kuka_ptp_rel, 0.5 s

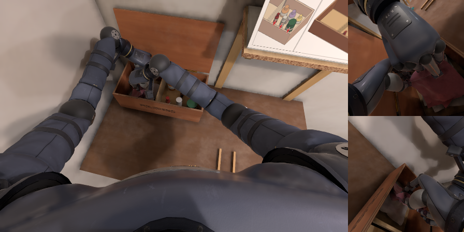R joints 38 4 -52 85 38 -66 -24, 520 108 127, 18 -1 -98, 28 96 4, 0, tips 12 39 124, 24 52 126, 6 56 125, -10 43 56, -22 42 51. L joints 47 9 -28 59 61 -88 -89, 608 81 127, 17 -2 -98, 27 96 3, 0, tips 15 -37 126, 24 -52 126, 6 -51 127, -10 -43 56, -22 -42 51. Torso joints 805. Base. Head -6 66. Camera 110 -6 693, 41 -4 -91, -10 -100 0

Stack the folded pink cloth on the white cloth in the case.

R: PTP_REL {A1 -0.42, A2 0.44, A3 -1.65, A4 -1.42, A5 -2.21, A6 -2.26, A7 1.29}
R: GRIP(0.0)
L: PTP_REL {A1 -1.39, A2 -1.88, A3 1.65, A4 -5.18, A5 3.05, A6 2.64, A7 -5.29}
L: GRIP(0.0)
